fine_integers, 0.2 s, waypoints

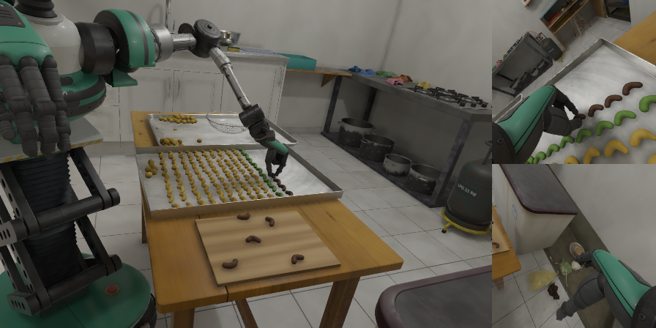R 488 -167 337, 0 0 -100, 100 0 0, 96, tips 15 -12 123, 21 106 124, 4 106 125, -13 107 122, -28 104 102. L 390 560 19, 0 1 -100, -45 -89 0, 1, tips 15 -36 125, 16 -60 126, 7 -44 68, -10 -42 60, -21 -40 54. Base. Camera 903 -307 490, -54 74 -41, 76 63 13
48784,-16738,33722,22208,22205,31,9600,1493,-1203,12306,2112,10565,12424,394,10633,12532,-1255,10669,12163,-2815,10436,10223,38990,55964,1865,-30503,7250,85,129,1513,-3568,12502,1568,-5973,12588,664,-4423,6772,-976,-4204,5952,-2143,-4031,5367,0,0,0

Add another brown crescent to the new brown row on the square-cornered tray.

48794,-16741,33709,22208,22208,29,9600,1492,-1200,12307,2112,10562,12425,393,10631,12533,-1256,10666,12164,-2815,10434,10224,39047,55990,1880,-30497,7261,81,812,1513,-2868,12502,1468,-6573,12588,660,-4413,6811,-988,-4197,5969,-2065,-4030,5416,-1,-1,-2
